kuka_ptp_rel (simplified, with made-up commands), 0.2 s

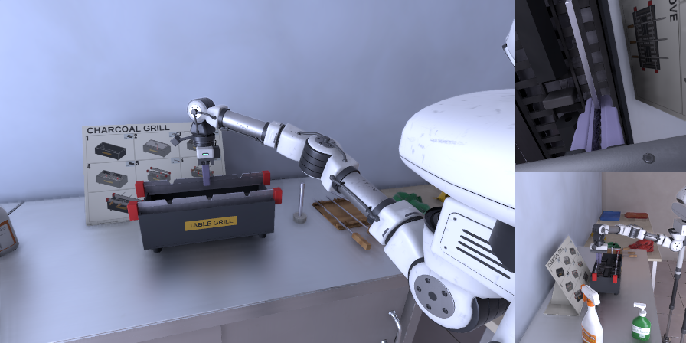R joints 0 108 -88 48 -78 104 -32, 832 280 148, 0 0 -100, 99 -13 0, 5. Torso joints 672. Base. Camera 62 412 479, 87 -34 -36, -36 -93 1

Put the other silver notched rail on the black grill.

PTP_REL {A1 0.43, A2 -0.49, A3 -0.10, A4 1.00, A5 -0.11, A6 -0.59, A7 0.46}
GRIP(0.3)
